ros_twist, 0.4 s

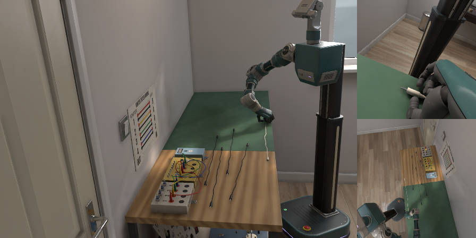R 209 -225 1, -19 -29 -94, -84 54 0, 10, tips 18 29 107, 18 65 108, 6 44 74, -10 40 66, -22 39 60. Base. Camera 1402 1610 851, -29 -89 -34, -94 34 -8

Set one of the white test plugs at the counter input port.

twist: {linear: {x: -0.002, y: -0.001, z: -0.012}, angular: {x: 0.00, y: 0.00, z: 0.00}}
gripper: {position: 0.010}
thumb: {thumb_x: 0.000, thumb_y: 0.000, thumb_z: 0.000}
index: {index_x: 0.000, index_y: 0.000, index_z: 0.000}
middle: {middle_x: 0.000, middle_y: 0.000, middle_z: 0.000}
ring: {ring_x: 0.000, ring_y: 0.000, ring_z: 0.000}
little: {little_x: 0.000, little_y: 0.000, little_z: 0.000}
cmd_vel: {linear: {x: 0.000, y: 0.000}, angular: {z: 0.000}}
